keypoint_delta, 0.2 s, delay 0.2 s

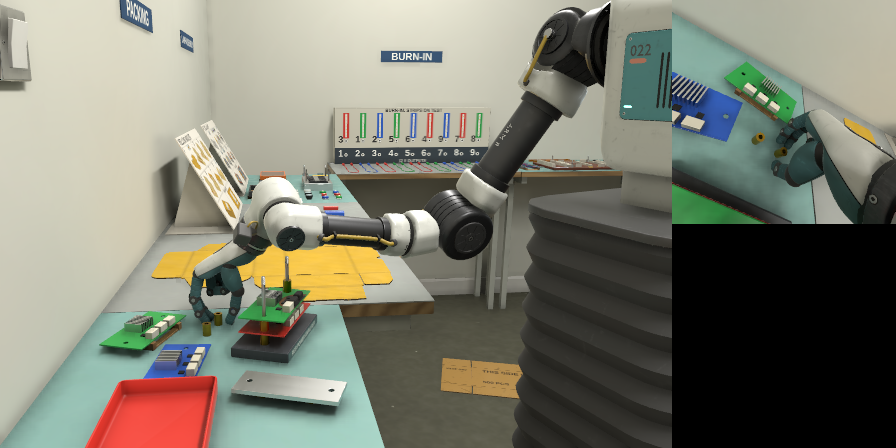R -199 374 930, 0 100 0, -97 0 23, 25, tips 15 27 124, 24 67 125, 6 67 125, -10 40 65, -21 38 58. Base. Camera 1190, 0 22 97, 100 0 0

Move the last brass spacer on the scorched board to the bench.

R500466500496499500505499498t500499500i500500500m501500500r500500500l500500502 B500500500
